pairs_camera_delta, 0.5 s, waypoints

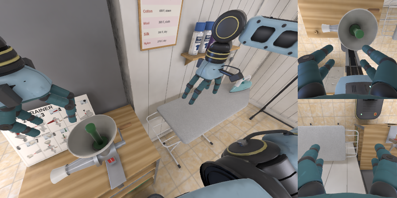R 205 -23 413, 0 74 67, -88 32 -35, 112, tips 19 -66 131, 19 66 131, -19 66 131, -19 -66 131. L -236 51 258, 1 73 68, 88 -33 34, 60, tips 19 38 131, 19 -38 131, -19 -38 131, -19 38 131. Base. Camera 690, 0 -74 -67

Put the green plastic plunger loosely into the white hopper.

R: position x=+1 y=+0 z=+1 | L: position x=-1 y=+1 z=-2 rotation rx=-0.4 ry=-0.1 rz=+0.1 index index_x=+0 index_y=+0 index_z=+0 middle middle_x=+0 middle_y=+0 middle_z=+0 ring ring_x=+0 ring_y=+1 ring_z=+0 | base forward=+0 left=+0 turn_left=+0.0
